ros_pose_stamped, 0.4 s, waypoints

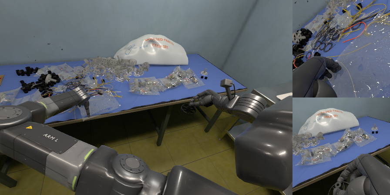R 491 141 239, -6 70 -71, 100 9 0, 3, tips 15 34 124, 16 60 125, 6 45 64, -10 43 57, -22 41 52. L 351 706 13, 0 0 -100, -52 -85 0, 96, tips 15 9 123, 21 -102 124, 5 -105 124, -13 -96 122, -28 -96 106. Camera -17 167 633, 70 28 -65, 44 -89 9
right_pose: {position: {x: 0.4910, y: 0.1408, z: 0.2392}, orientation: {x: -0.624, y: -0.682, z: -0.259, w: 0.281}}
right_gripper: {position: 0.0032}
right_thumb: {thumb_x: 0.0152, thumb_y: 0.0342, thumb_z: 0.1240}
right_index: {index_x: 0.0156, index_y: 0.0598, index_z: 0.1251}
right_middle: {middle_x: 0.0065, middle_y: 0.0449, middle_z: 0.0636}
right_ring: {ring_x: -0.0100, ring_y: 0.0425, ring_z: 0.0566}
right_little: {little_x: -0.0215, little_y: 0.0415, little_z: 0.0519}
left_pose: {position: {x: 0.3507, y: 0.7062, z: 0.0134}, orientation: {x: -0.962, y: 0.272, z: 0.000, w: 0.002}}
left_gripper: {position: 0.0960}
left_thumb: {thumb_x: 0.0151, thumb_y: 0.0093, thumb_z: 0.1232}
left_index: {index_x: 0.0206, index_y: -0.1023, index_z: 0.1244}
left_middle: {middle_x: 0.0045, middle_y: -0.1052, middle_z: 0.1237}
left_ring: {ring_x: -0.0126, ring_y: -0.0962, ring_z: 0.1218}
left_little: {little_x: -0.0276, little_y: -0.0963, little_z: 0.1064}

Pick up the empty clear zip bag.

right_pose: {position: {x: 0.4907, y: 0.1404, z: 0.2394}, orientation: {x: -0.624, y: -0.682, z: -0.259, w: 0.281}}
right_gripper: {position: 0.0000}
right_thumb: {thumb_x: 0.0161, thumb_y: 0.0416, thumb_z: 0.1221}
right_index: {index_x: 0.0161, index_y: 0.0532, index_z: 0.1230}
right_middle: {middle_x: 0.0064, middle_y: 0.0447, middle_z: 0.0642}
right_ring: {ring_x: -0.0101, ring_y: 0.0428, ring_z: 0.0564}
right_little: {little_x: -0.0211, little_y: 0.0415, little_z: 0.0519}
left_pose: {position: {x: 0.3540, y: 0.7123, z: 0.0130}, orientation: {x: -0.962, y: 0.272, z: 0.001, w: 0.001}}
left_gripper: {position: 0.0337}
left_thumb: {thumb_x: 0.0168, thumb_y: -0.0364, thumb_z: 0.1221}
left_index: {index_x: 0.0206, index_y: -0.0782, index_z: 0.1266}
left_middle: {middle_x: 0.0045, middle_y: -0.0884, middle_z: 0.1255}
left_ring: {ring_x: -0.0126, ring_y: -0.0939, ring_z: 0.1218}
left_little: {little_x: -0.0276, little_y: -0.0946, little_z: 0.1070}
